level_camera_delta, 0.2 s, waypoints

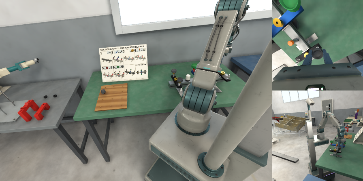R 566 482 852, 1 100 0, 41 0 91, 34. Base. Camera 1451, -6 63 77, 100 9 0

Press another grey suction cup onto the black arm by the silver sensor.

R504502498500499501466 B500500500
